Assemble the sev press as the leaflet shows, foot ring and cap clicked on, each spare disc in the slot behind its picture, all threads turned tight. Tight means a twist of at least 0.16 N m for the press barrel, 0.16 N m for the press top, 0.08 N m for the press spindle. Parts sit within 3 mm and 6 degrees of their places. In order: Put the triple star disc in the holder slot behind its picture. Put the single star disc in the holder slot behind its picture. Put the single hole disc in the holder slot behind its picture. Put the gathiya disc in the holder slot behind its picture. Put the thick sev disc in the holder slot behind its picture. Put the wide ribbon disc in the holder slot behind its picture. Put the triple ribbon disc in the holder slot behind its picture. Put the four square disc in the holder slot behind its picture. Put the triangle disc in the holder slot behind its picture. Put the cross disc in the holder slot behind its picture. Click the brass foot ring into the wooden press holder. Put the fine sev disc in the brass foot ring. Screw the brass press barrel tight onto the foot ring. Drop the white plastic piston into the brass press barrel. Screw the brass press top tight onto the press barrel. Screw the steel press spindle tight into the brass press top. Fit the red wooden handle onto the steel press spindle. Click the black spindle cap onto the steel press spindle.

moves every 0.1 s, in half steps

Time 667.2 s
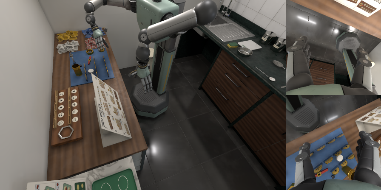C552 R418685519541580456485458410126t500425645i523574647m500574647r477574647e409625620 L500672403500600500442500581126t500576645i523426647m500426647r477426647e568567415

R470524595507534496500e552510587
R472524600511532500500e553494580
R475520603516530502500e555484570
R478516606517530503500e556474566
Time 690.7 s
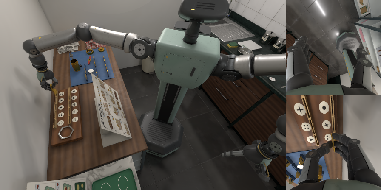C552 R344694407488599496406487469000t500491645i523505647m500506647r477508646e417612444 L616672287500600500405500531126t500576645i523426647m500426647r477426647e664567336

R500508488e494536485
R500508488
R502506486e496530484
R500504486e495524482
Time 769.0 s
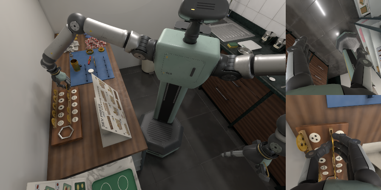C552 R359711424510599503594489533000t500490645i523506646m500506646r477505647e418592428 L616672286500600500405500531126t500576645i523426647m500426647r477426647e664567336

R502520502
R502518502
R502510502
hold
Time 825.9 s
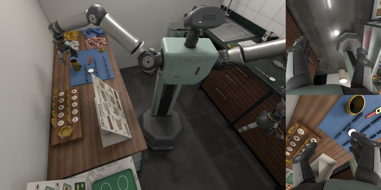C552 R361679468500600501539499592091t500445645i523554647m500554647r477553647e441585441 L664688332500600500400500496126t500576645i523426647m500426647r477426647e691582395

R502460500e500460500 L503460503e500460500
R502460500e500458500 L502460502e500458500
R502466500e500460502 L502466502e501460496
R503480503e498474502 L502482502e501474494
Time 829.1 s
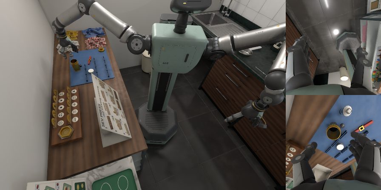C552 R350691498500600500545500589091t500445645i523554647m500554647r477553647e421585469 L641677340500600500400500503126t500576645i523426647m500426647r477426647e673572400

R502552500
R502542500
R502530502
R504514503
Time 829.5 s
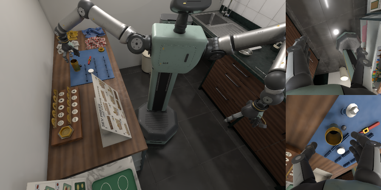C552 R350700498500600500545500589091t500445645i523554647m500554647r477553647e419590470 L641677340500600500400500503126t500576645i523426647m500426647r477426647e673572400

R504502503
hold
hold
hold
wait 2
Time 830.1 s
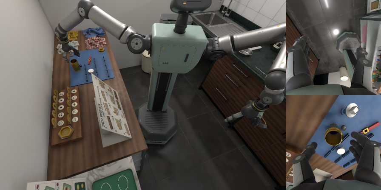C552 R350700498500600500545500589091t500445645i523554647m500554647r477553647e419590470 L641677340500600500400500503126t500576645i523426647m500426647r477426647e673572400

R500524502t500504500i500497500m500497500r500498500
R499550504t500508500i500494500m500493500r500495500
R498556502t500511500i500491500m500490500r500491500
R498548502t500509500i500489500m500489500r500490500
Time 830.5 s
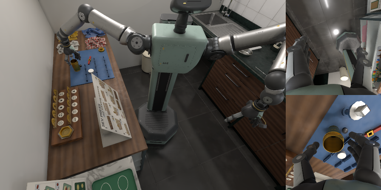C552 R350709498500600500545500589079t500451645i523548647m500548647r477549647e417597471 L641677340500600500400500503126t500576645i523426647m500426647r477426647e673572400

R500540502t500507500i500489500m500489500r500489500
R502532502i500488500m500489500r500489500
R502524500t500505500i500488500m500488500r500489500
R502516500t500506500i500488500m500488500r500489500
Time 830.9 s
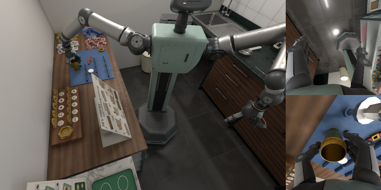C552 R349717498500600500545500589058t500458646i523533647m500534647r477534647e415603471 L641677340500600500400500503126t500576645i523426647m500426647r477426647e673572400

R502508500t500509500i500495500m500501500r500494500
Rt500510500i500495500r500494500
Rt500502499i500499499m500497499r500499499
Rt500503499i500497499m500490499r500497499
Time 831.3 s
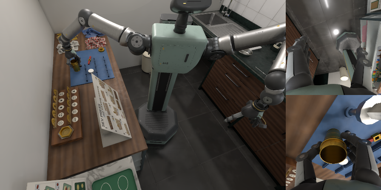C552 R349718498500600500545500589055t500463646i523527647m500535647r477529647e415603471 L641677340500600500400500503126t500576645i523426647m500426647r477426647e673572400

Rt500507498i500496499m500487498r500495498
Ri500496499m500489498
Rt500511498i500495499m500489498r500495499
Rm500488498
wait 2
R502476500
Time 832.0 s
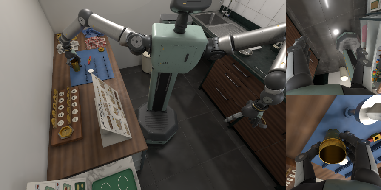C552 R349718498500600500545500589052t500463645i523523646m500533647r477527646e415603471 L641677340500600500400500503126t500576645i523426647m500426647r477426647e673572400

R502454500
R501430504
R504412499
R507402481500496500500
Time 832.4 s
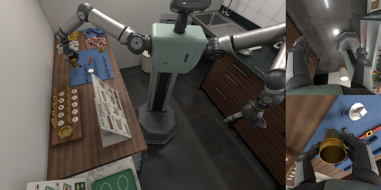C552 R349707498500600500545500589052t500463645i523523646m500533647r477527646e418593470 L641677340500600500400500503126t500576645i523426647m500426647r477426647e673572400

R510410459500490500500
R516438432498484500500
R519466408498480500500e515448464
R523486396500478500500
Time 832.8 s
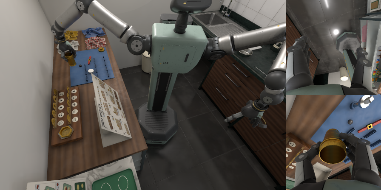C552 R352691483500600500535500594052t500463645i523523646m500533647r477527646e422579462 L641677340500600500400500503126t500576645i523426647m500426647r477426647e673572400

R523492396500478500500
R523496396498478498500
R523496396498478500500
R525496398498478500500
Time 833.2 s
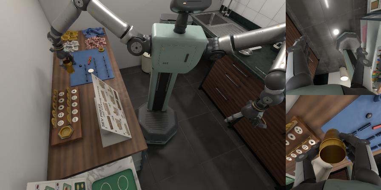C552 R356690460500600500519500598052t500463645i523523646m500533647r477527646e424572451 L641677340500600500400500503126t500576645i523426647m500426647r477426647e673572400

R525494398500478500500
R523496398500478500500
R523496396498478500500
R523496396498478500500
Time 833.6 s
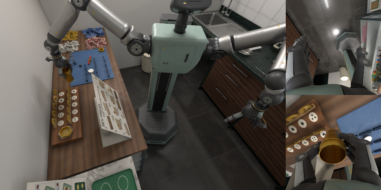C552 R361690437500600500502500600052t500463645i523523646m500533647r477527646e425568441 L641677340500600500400500503126t500576645i523426647m500426647r477426647e673572400

R525496398498478500500
R525496398498478500500
R523494396498478500500
R523494396500478500500
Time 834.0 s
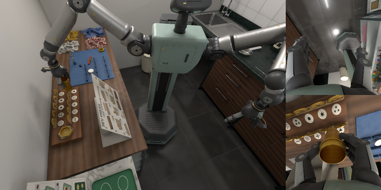C552 R366690413500600500485500599052t500463645i523523646m500533647r477527646e426567432 L641677340500600500400500503126t500576645i523426647m500426647r477426647e673572401

R523496398500478500500
R523496398498478500500
R523496396498476500500
R523494396498476500500
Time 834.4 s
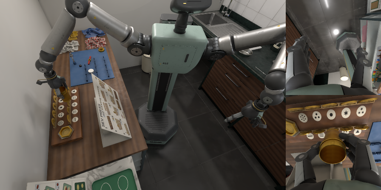C552 R370690393500600500471500596052t500463645i523523646m500533647r477527646e427568420 L641677340500600500400500503126t500576645i523426647m500426647r477426647e673572401

R523494394500478500500
R525496398500478500500
R525496398498478500500
R523496396498478500500
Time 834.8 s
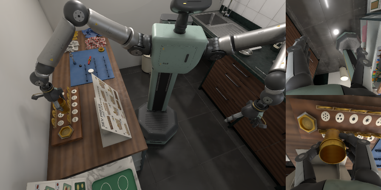C552 R375690366500600500452500588052t500463645i523523646m500533647r477527646e429572407 L641677340500600500400500503126t500576645i523426647m500426647r477426647e673572401

R523496398498478500500
R522502404498480500500
R521510412498480502500
R515528437500484502500
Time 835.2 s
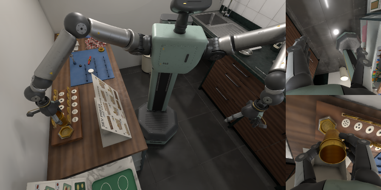C552 R379692345500600500439500579052t500463645i523523646m500533647r477527646e431578394 L641677340500600500400500503126t500576645i523426647m500426647r477426647e673572401

R510540461498488500500
R504542484498494500500
R502534498
R502516502
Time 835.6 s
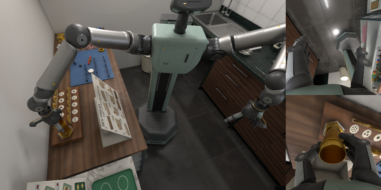C552 R380701339500600500434500575052t500463645i523523646m500533647r477527646e431586388 L641677340500600500400500503126t500576645i523426647m500426647r477426647e673572401

hold
hold
hold
hold
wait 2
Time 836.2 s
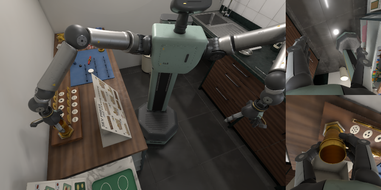C552 R380702339500600500434500576052t500463645i523523646m500533647r477527646e430586388 L641677340500600500400500503126t500576645i523426647m500426647r477426647e673572401

hold
hold
R501494504
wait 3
R496502499502500500500
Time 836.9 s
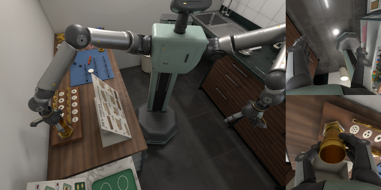C552 R380702339500600500434500576052t500463645i523523646m500533647r477527646e430586389 L641677340500600500400500503126t500576645i523426647m500426647r477426647e673572401

R492508499504500501500
R494508499
R500502500
hold
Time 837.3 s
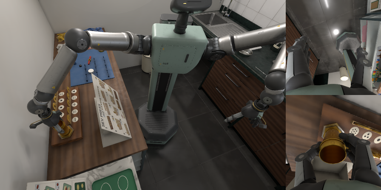C552 R379704338500600501434499576052t500463645i523523646m500533647r477527646e430589387 L641677340500600500400500503126t500576645i523426647m500426647r477426647e673572401

R503496505500500500500
hold
R502496502
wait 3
R502496502
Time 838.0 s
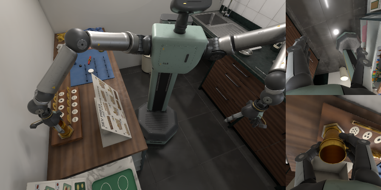C552 R379704339500600502434499576052t500463645i523523646m500533647r477527646e430589387 L641677340500600500400500503126t500576645i523426647m500426647r477426647e673572401

R502498500
R502500500
R502502502
R502504502
